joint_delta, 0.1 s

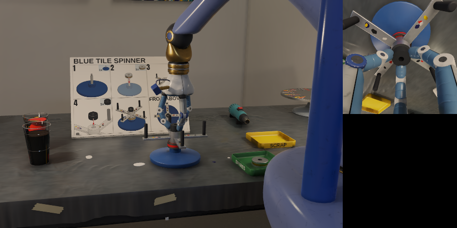R joints -48 40 -4 89 3 51 25, 428 368 107, 1 1 -100, 95 31 1, 22, tips 0 -19 146, 21 11 147, -12 9 144. Torso joints 498. Base. Camera -598 383 395, 97 0 -24, 0 -100 1

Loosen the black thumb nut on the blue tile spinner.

R547502573495443503255485t500516492i482478487m517498492 B500500500
